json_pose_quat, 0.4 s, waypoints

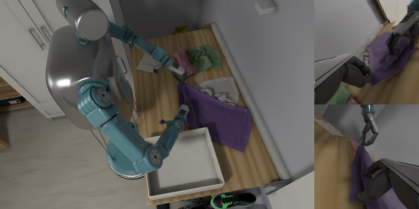R 417 -93 811, 19 32 -93, 58 73 36, 61, tips 15 9 124, 21 85 126, 4 85 125. L 440 90 886, 10 -10 -99, -88 46 -13, 0, tips 16 -46 122, 24 -51 124, 5 -54 125. Base. Camera 256 -713 1915, 1 55 -84, 98 -18 -11
{"right": {"position": [0.417, -0.093, 0.811], "rotation": [0.036, 0.322, 0.928, 0.183], "gripper": 0.061, "thumb": [0.015, 0.009, 0.124], "index": [0.021, 0.085, 0.126], "middle": [0.004, 0.085, 0.125]}, "left": {"position": [0.440, 0.090, 0.886], "rotation": [0.016, -0.517, 0.853, -0.069], "gripper": 0.000, "thumb": [0.016, -0.046, 0.122], "index": [0.024, -0.051, 0.124], "middle": [0.005, -0.054, 0.125]}, "base": [0.000, 0.000, 0.000]}

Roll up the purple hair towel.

{"right": {"position": [0.417, -0.093, 0.809], "rotation": [0.035, 0.322, 0.928, 0.184], "gripper": 0.064, "thumb": [0.016, 0.007, 0.125], "index": [0.021, 0.086, 0.126]}, "left": {"thumb": [0.018, -0.063, 0.114], "index": [0.020, -0.038, 0.118], "middle": [0.005, -0.046, 0.121]}}
